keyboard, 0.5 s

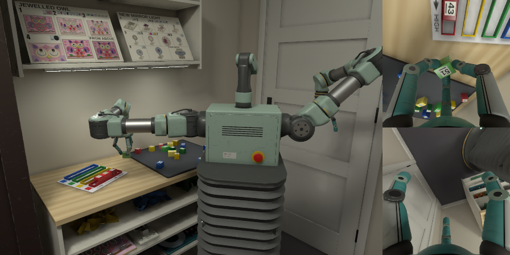R 622 346 1301, 0 100 0, -98 0 19, 142, tips 0 -82 147, 71 41 147, -71 41 147. L -352 483 1360, 1 100 0, -100 1 -10, 28, tips 0 21 146, 20 -11 146, -20 -11 146. Base. Camera 584, 0 25 97, 100 1 0

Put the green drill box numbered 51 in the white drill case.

L> a105 f14 s29 q39 x15 middle 1 0 0
